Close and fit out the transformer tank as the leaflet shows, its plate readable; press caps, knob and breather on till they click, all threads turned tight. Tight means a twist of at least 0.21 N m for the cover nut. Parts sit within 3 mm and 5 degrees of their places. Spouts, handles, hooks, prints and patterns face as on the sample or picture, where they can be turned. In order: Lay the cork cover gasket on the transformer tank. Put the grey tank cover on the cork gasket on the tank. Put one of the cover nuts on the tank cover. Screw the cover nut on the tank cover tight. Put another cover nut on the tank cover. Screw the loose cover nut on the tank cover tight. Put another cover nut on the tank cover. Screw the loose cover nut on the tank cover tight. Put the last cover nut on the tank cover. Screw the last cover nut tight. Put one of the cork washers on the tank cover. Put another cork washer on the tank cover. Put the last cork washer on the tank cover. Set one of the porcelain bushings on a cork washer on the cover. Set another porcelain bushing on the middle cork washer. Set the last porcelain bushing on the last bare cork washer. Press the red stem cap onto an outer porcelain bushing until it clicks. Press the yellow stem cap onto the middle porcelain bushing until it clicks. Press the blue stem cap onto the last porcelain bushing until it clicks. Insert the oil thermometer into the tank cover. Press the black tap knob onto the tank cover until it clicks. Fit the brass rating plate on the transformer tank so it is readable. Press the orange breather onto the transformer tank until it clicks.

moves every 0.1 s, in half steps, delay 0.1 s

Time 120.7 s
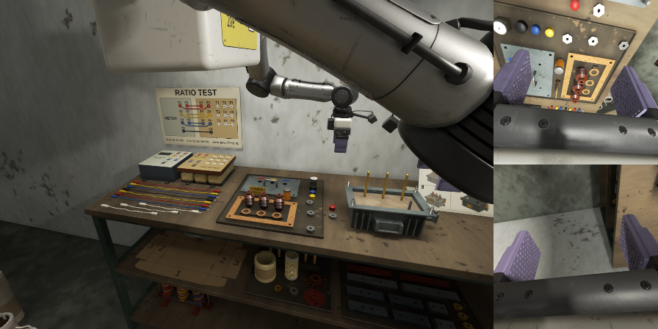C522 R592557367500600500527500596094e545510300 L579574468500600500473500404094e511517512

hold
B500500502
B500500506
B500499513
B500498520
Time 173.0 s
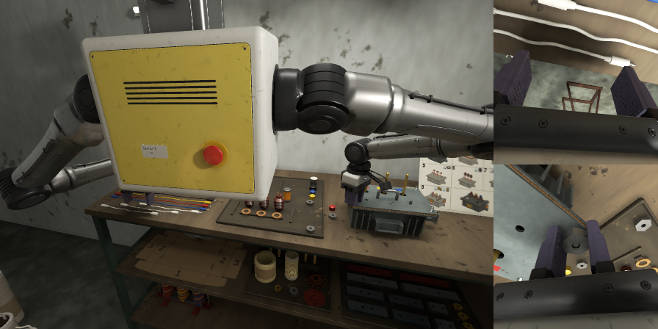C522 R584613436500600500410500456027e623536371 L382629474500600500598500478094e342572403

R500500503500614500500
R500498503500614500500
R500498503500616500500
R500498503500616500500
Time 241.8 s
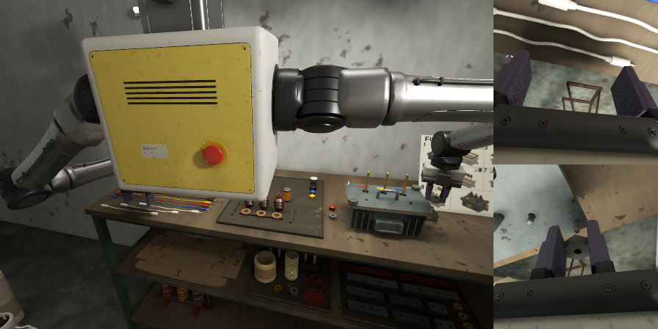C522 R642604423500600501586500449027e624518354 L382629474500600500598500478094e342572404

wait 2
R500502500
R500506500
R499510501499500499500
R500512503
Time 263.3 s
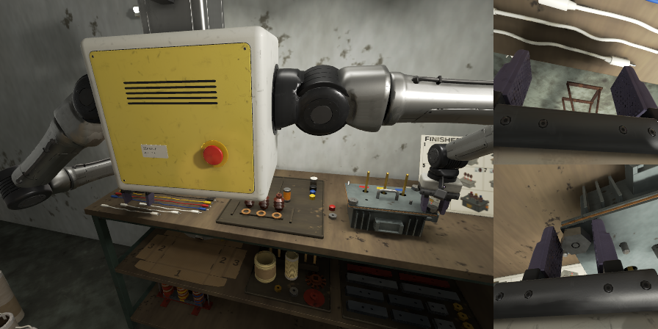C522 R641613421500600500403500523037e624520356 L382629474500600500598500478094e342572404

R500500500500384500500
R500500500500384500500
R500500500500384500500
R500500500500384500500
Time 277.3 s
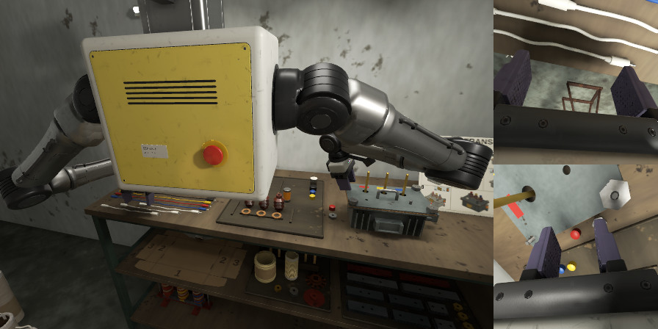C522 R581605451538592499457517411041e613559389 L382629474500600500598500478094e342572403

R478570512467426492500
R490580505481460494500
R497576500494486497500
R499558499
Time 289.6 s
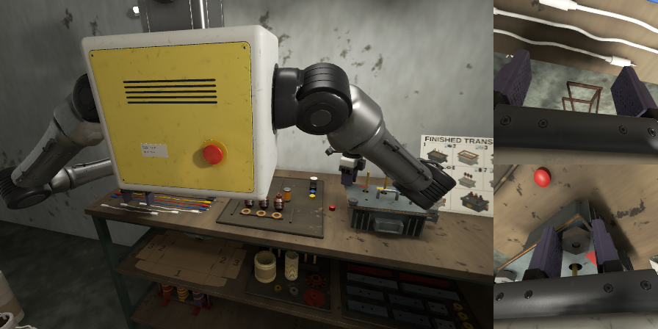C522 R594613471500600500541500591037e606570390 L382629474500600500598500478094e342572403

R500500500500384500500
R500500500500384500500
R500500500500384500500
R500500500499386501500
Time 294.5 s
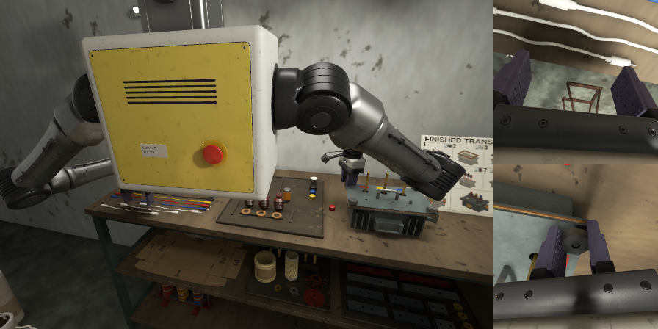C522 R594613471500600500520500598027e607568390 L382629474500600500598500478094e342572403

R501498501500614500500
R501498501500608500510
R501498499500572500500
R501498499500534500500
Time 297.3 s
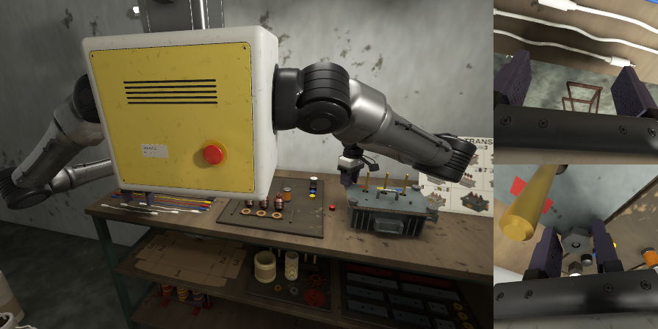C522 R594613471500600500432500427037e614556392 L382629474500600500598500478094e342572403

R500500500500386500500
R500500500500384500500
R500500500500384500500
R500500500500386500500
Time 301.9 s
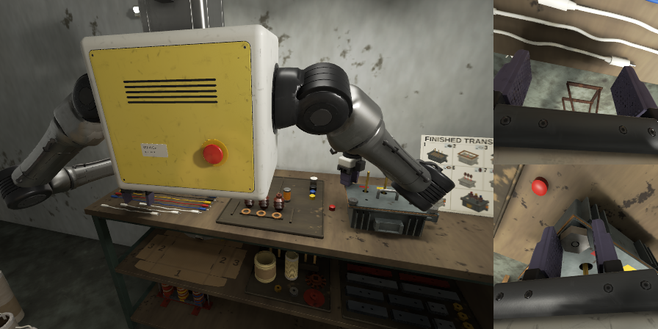C522 R594613471500600500583500555037e603573390 L382629474500600500598500478094e342572403

hold
R500502500500452500500
R500502500500404500500
R503500500500386500500
R501498501500384500500
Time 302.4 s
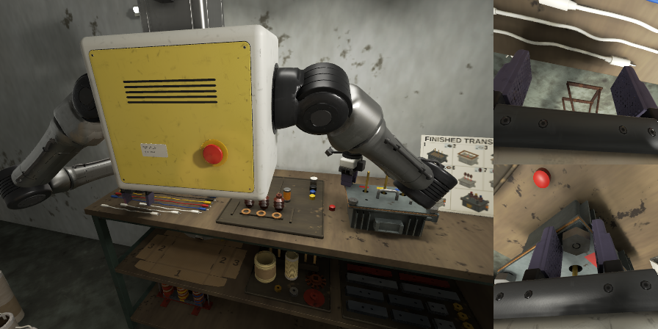C522 R594613471500600500550500586037e606569390 L382629474500600500598500478094e342572403

R500500500500384500500
R500500500500384500500
R501500499500386500500
R500500500499386501500
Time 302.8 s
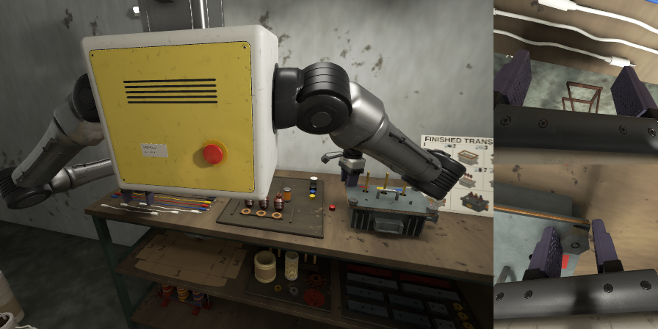C522 R594613471500600500466500594037e610564391 L382629474500600500598500478094e342572403

R500500500500384500500
R500500500500384500500
R500500500500384500500
R500500500500386500500
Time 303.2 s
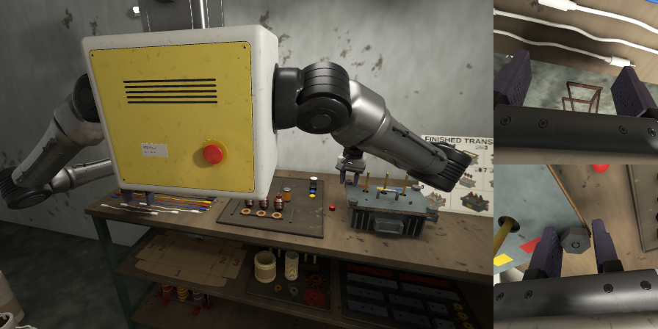C522 R594613471500600500407500536037e612560392 L382629474500600500598500478094e342572403

R500500500500386500500
R500500500500384500500e510478507
R500500500500384500500
R500498500500384500500
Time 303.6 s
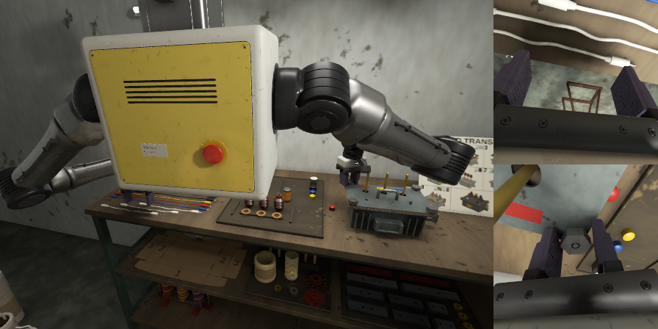C522 R594613471500600500412500452037e614556392 L382629474500600500598500478094e342572403

R500500500500386500500
R500500500500386500500
R500500500500384500500
R500500500500384500500
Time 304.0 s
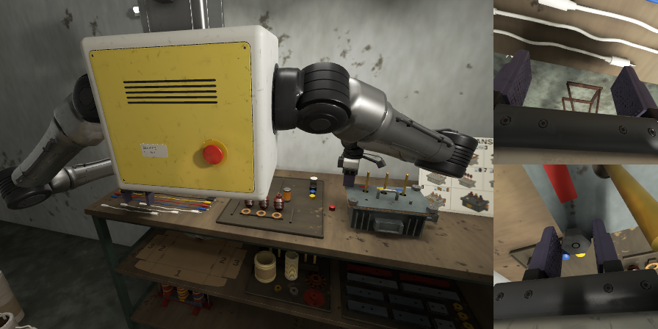C522 R594613471500600500479500402037e615553393 L382629474500600500598500478094e342572403

R500500500500384500500
R500500500500386500500
R500498500500386500500
R500500500500390500463
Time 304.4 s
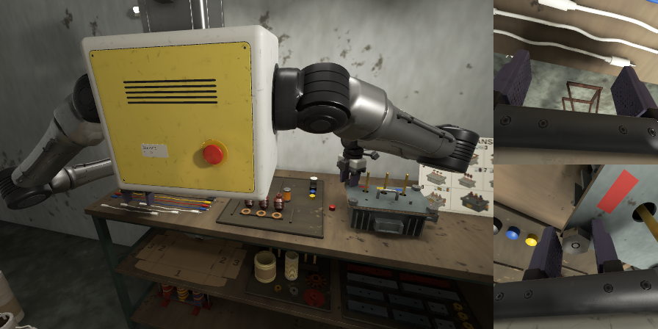C522 R594613471500600500560500420037e616551394 L382629474500600500598500478094e342572403

R500500500500426500500
R500500500500466500500
hold
R500500500500498500500
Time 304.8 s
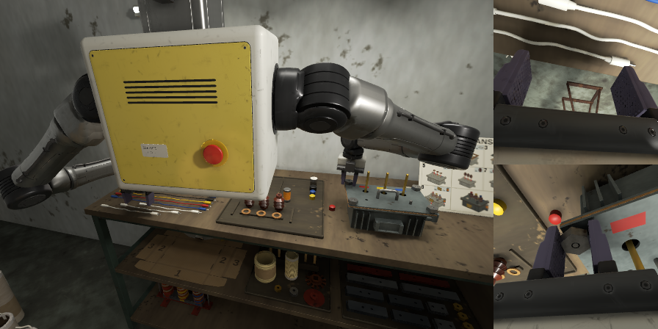C522 R594613471500600500590500456027e616550394 L382629474500600500598500478094e342572403

hold
hold
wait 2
R500500500500548500500
R500500500500596500500e499504499
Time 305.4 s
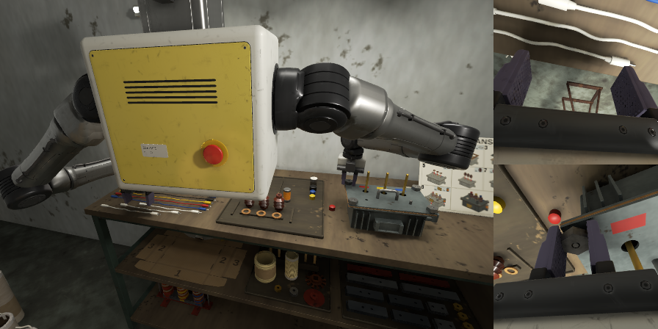C522 R594613471500600500583500444027e616550394 L382629474500600500598500478094e342572403

R500500500500614500500
R500500500500616500500
R500500500500616500500
R500500500500616500500
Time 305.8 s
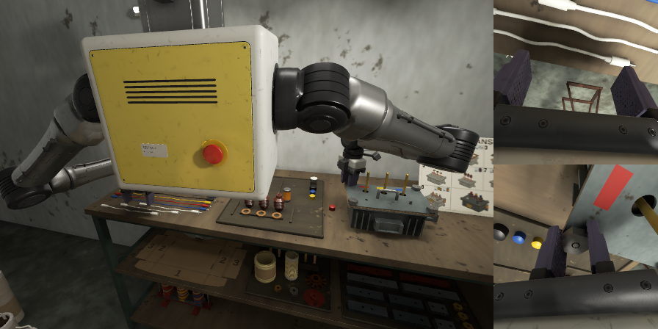C522 R594613471500600500501500400027e615552393 L382629474500600500598500478094e342572403

R500500500500616500500
R500500500500614500500
R500500500500614500500
R500500500500616500500
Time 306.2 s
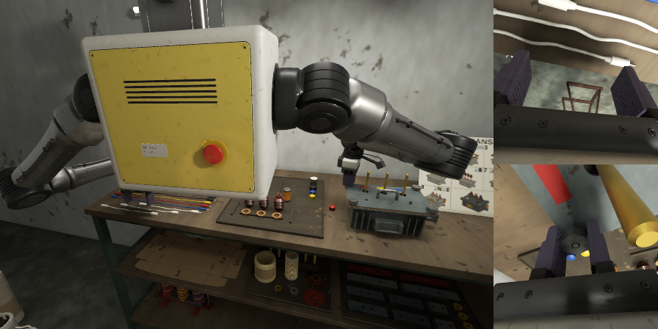C522 R594613471500600500432500426027e614555392 L382629474500600500598500478094e342572403

R500500500500616500500e496510499
R500500500500616500500
R500500500500616500500
R500498500500616500500
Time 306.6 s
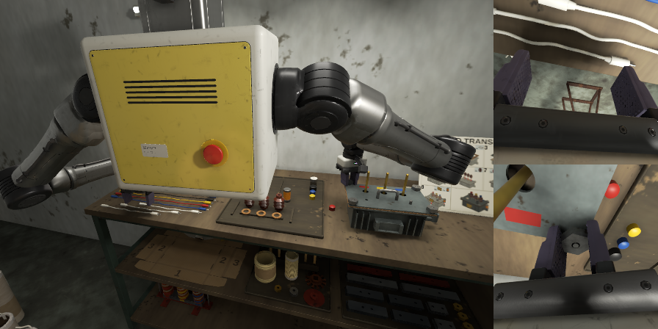C522 R594613471500600500400500504027e613558392 L382629474500600500598500478094e342572403

R500498500500616500500
R500498500500616500500
R500498500500616500500
R500498500500614500500
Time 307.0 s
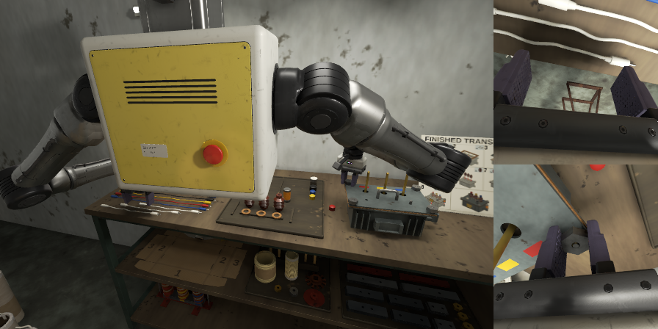C522 R594613471500600500438500579027e610563391 L382629474500600500598500478094e342572403

R500498500500614500500e490516499
R500498500500616500500
R500498500500616500500
R500498500500616500500
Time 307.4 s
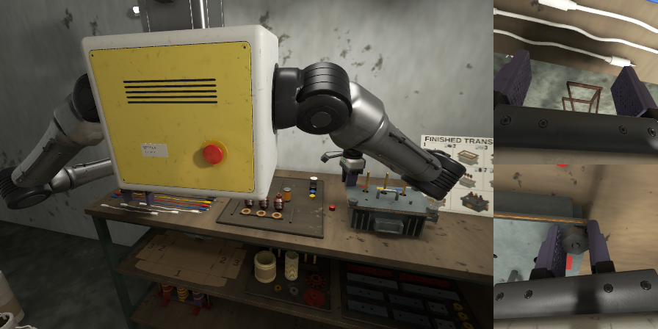C522 R594613471500600500519500598027e607568390 L382629474500600500598500478094e342572403

R500498500500616500500
R500498500500608500510
R500498500500572500500
R500498500500534500500e499504501
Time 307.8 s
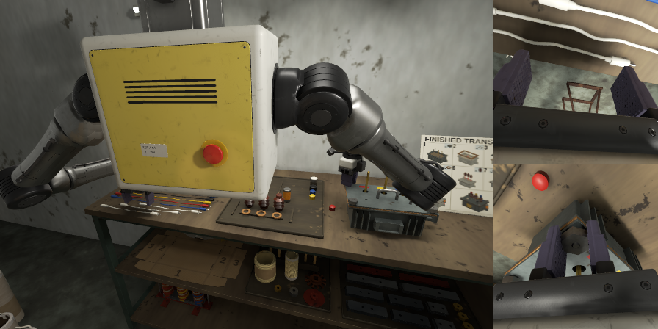C522 R594613471500600500580500560027e603573390 L382629474500600500598500478094e342572403

R500498500500512500500
hold
hold
hold
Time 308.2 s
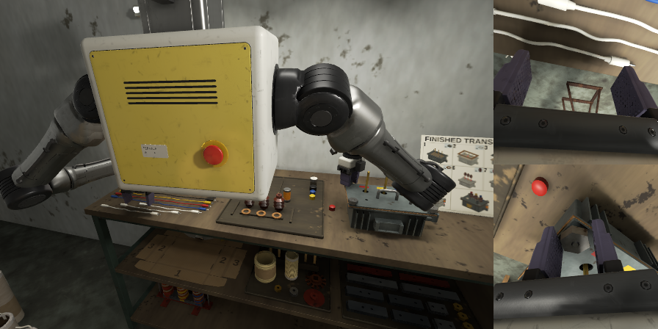C522 R594613471500600500583500555037e604573390 L382629474500600500598500478094e342572404

hold
hold
R500500500500452500500
R500500500500404500500
R503500500500386500500
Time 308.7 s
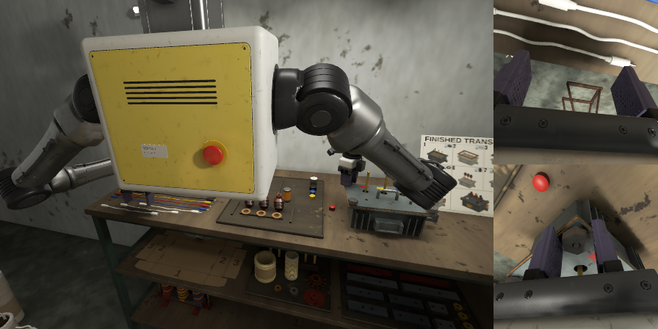C522 R594613471500600500559500581037e606571390 L382629474500600500598500478094e342572403

R500500500500386500500
R500502500500384500500
R499500501500384500500
R500500500500386500500
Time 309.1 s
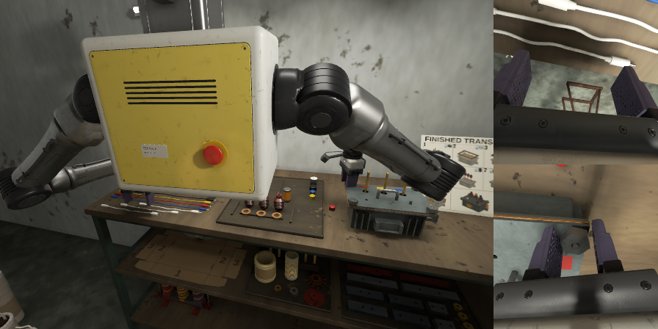C522 R594613471500600500477500597037e609565391 L382629474500600500598500478094e342572404

R500500500500384500500
R500500500500384500500
R500500500499384501500e513474507
R500500500500384500500
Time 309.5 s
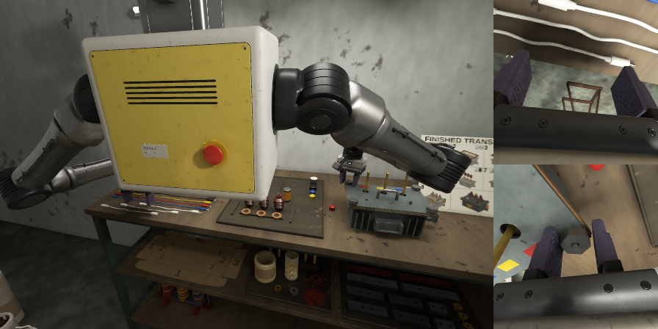C522 R594614471500600500411500546037e612560392 L382629474500600500598500478094e342572404

R503498500500386500500
R500500500500386500500
R500500500500386500500
R500500500500384500500
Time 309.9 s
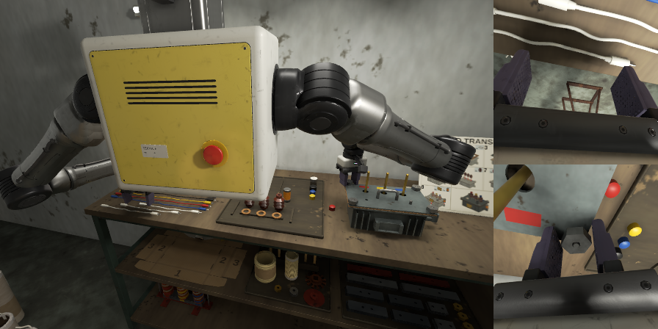C522 R594613471500600500412500453037e613557392 L382629474500600500598500478094e342572404

R500500500500384500500
R500500500500384500500
R500500500500386500500
R500500500500386500500
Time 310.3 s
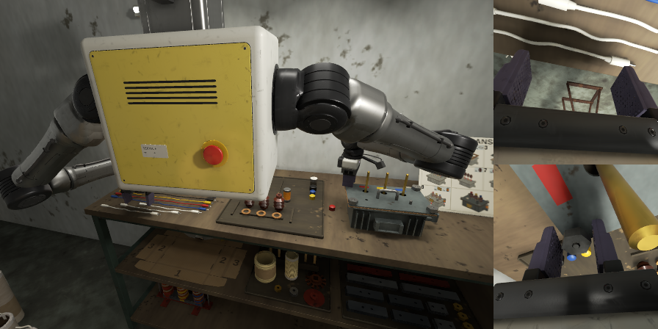C522 R594613471500600500468500405037e615554393 L382629474500600500598500478094e342572404

R500500500500384500500
R500498500500384500500
R500500500500384500500
R500500500500386500500e506482505
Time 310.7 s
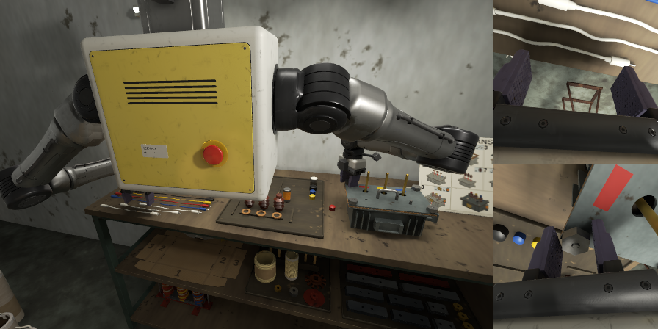C522 R594613471500600500561500421037e615551394 L382629474500600500598500478094e342572404

R500500500500392500463
R500498500500426500500
R500500500500466500500
R500500500500490500500
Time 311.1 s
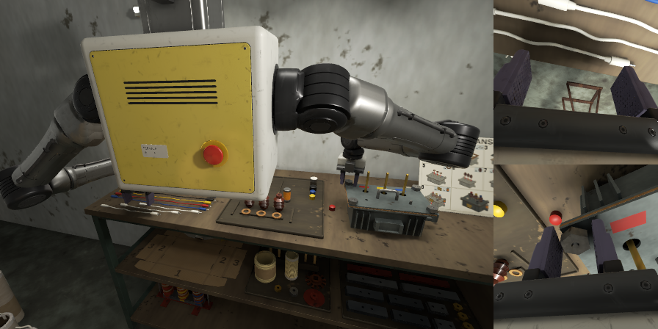C522 R594613471500600500589500455034e616549395 L382629474500600500598500478094e342572404

hold
hold
R500500500
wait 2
R500500500500544500500
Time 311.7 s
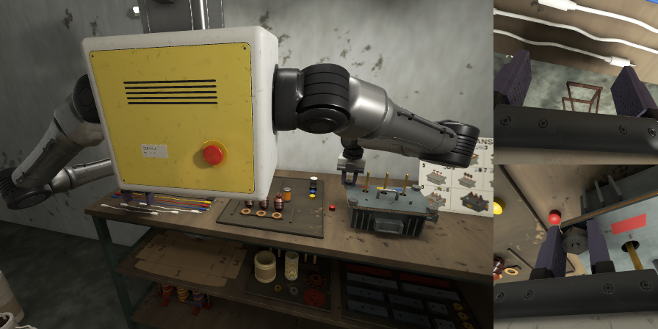C522 R594613471500600500590500455027e616549395 L382629474500600500598500478094e342572404

R500500500500588500500
R500500500500606500500
R500500500500606500500
R500500500500606500500
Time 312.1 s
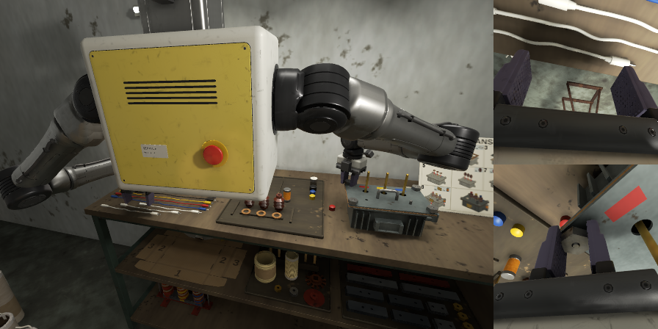C522 R594613471500600500547500412027e615551394 L382629474500600500598500478094e342572404

R500500500500606500500
R500500500500606500500
R500500500500608500500
R500500500500608500500
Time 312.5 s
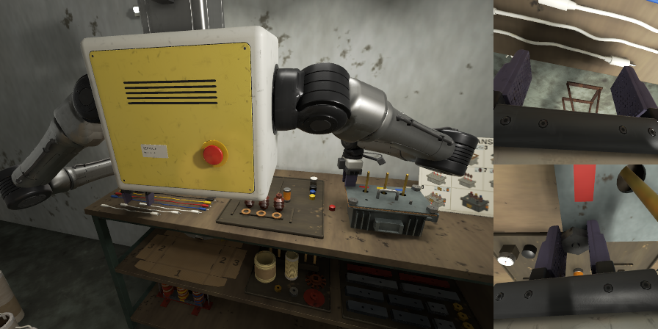C522 R594613471500600500470500405027e614554393 L382629474500600500598500478094e342572404

R500500500500608500500e496508499
R500500500500606500500
R500500500500606500500
R500500500500608500500
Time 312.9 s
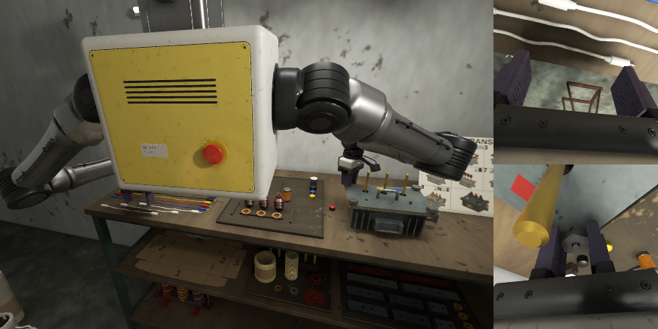C522 R594613471500600500407500464027e613557392 L382629474500600500598500478094e342572403

R500500500500608500500
R500500500500606500500
R501498501500606500500
R501498501500606500500
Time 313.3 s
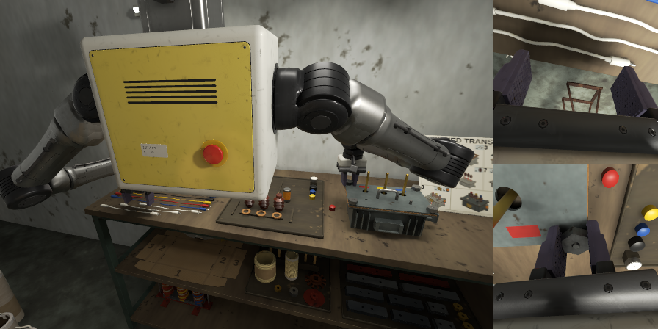C522 R594614471500600500409500542027e612560391 L382629474500600500598500478094e342572403

R501498501500608500500e493514499
R501498501500608500500
R501498501500602500500
R501498501500578500500
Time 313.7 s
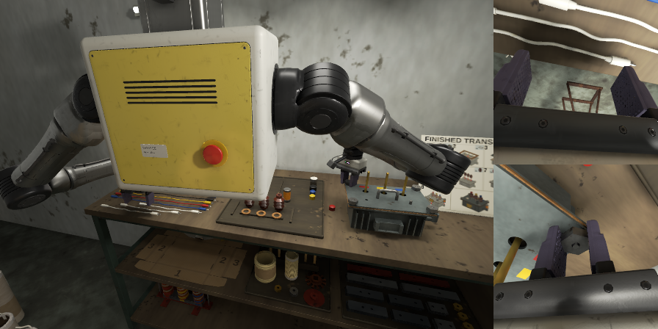C522 R594614471500600500458500591027e610564391 L382629474500600500598500478094e342572403

R501498501500552500500
R501498501500540500500
R500498500500536500500
R500498500500536500500
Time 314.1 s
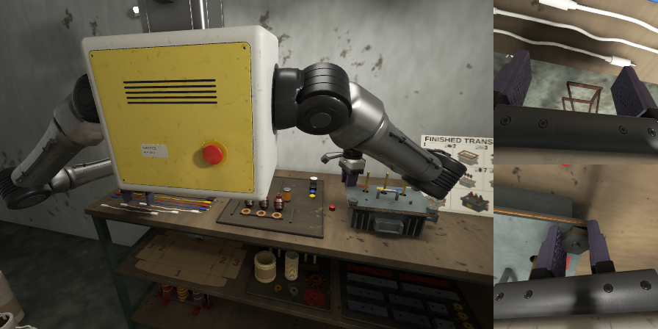C522 R594614471500600500497500600027e608566390 L382629474500600500598500478094e342572403

R500498500500538500500
R501498501500538500500
R500498500500538500500
R500498500500540500500e499502501
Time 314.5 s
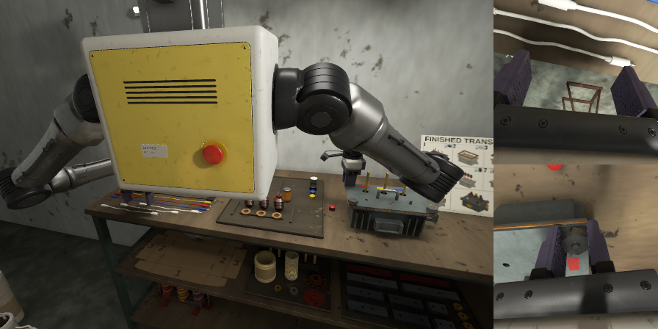C522 R594614471500600500523500597027e607568390 L382629474500600500598500478094e342572403

R500498500500540500500
R500500500500490500500
hold
hold
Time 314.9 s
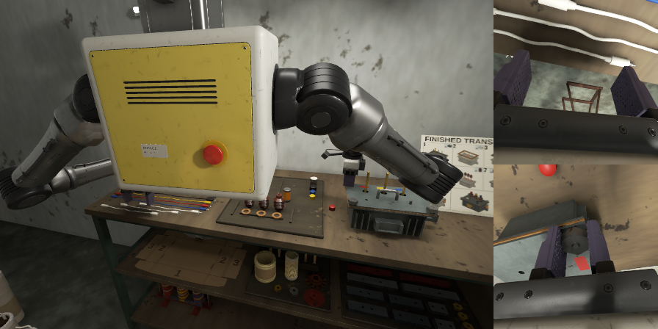C522 R594614471500600500530500595027e607568390 L382629474500600500598500478094e342572403

R500500500500494500500
hold
R500500500500494500511
hold
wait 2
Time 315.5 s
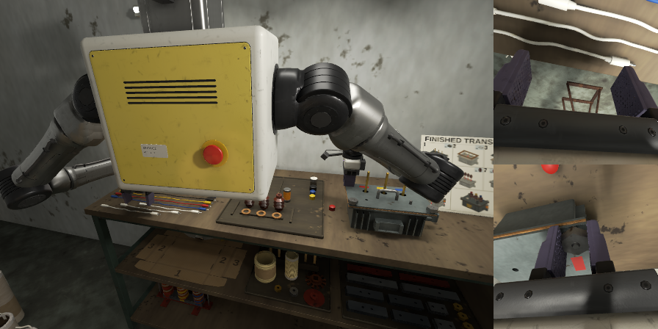C522 R594614471500600500529500596031e607568390 L382629474500600500598500478094e342572403

hold
hold
R501494499
R501478499
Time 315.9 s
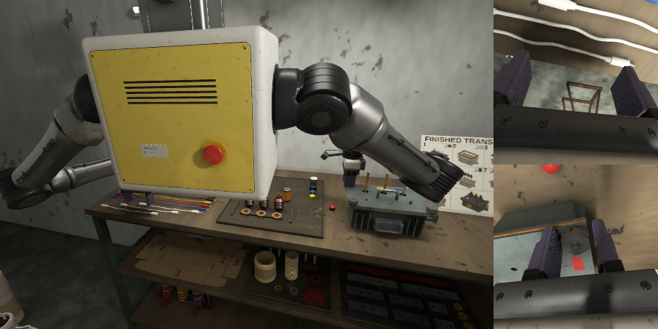C522 R594613471500600500528500596038e608568390 L382629474500600500598500478094e342572403

R496462499501492499506
R480452498504474498500
R464456494506450497500
R453476492510424493500
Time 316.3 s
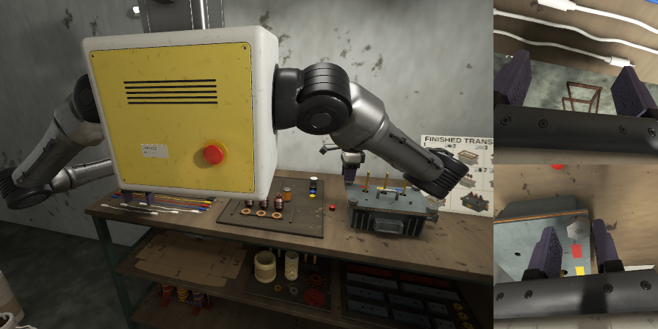C522 R588603470502600504501496600044e610564390 L382629474500600500598500478094e342572403

R449496491512408490500
R446508491511402488500
R446512491511402485500
R446512491511404483500
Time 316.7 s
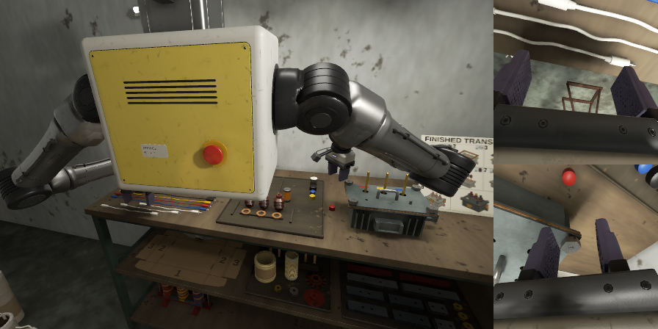C522 R577605468505599516433492574044e611563388 L382629474500600500598500478094e342572403

R447512490508404480500
R446512491508404477500
R447512492507404474500
R447512492506404470500
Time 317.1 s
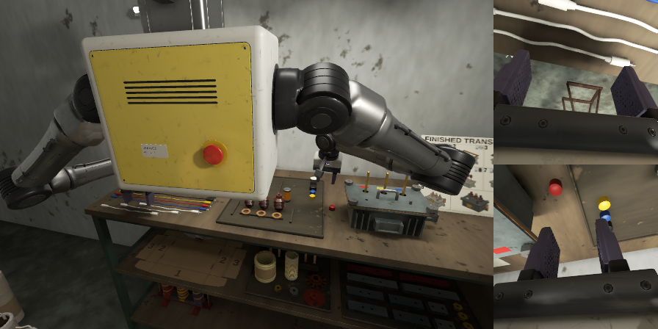C522 R567607466508596525402503520044e611562389 L382629474500600500598500478094e342572403

R446512491506406467500
R446512491504408466500
R447510490504408463500
R449510491504408460500
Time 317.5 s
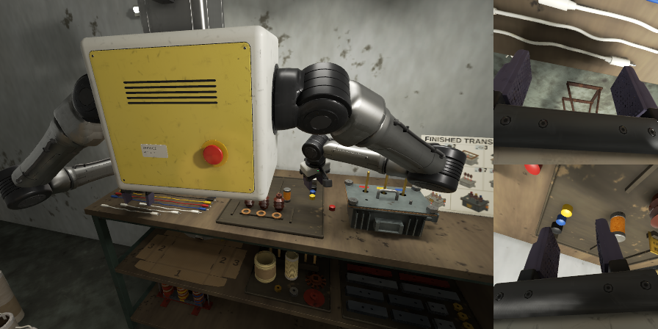C522 R554610464512592537422532446044e610563392 L382629474500600500598500478094e342572403

R447512492502410459500e490500532
R446512491501412455500e487500537
R447510490501414452500
R447512490499414450500
